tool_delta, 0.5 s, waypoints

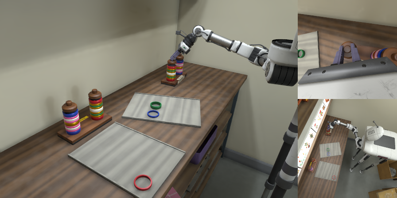R 160 416 1339, -63 77 9, 15 1 99, 22. Base. Camera 588, 1 47 88, 100 -3 0

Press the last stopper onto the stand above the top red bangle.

R488500515500500500490 B500500500
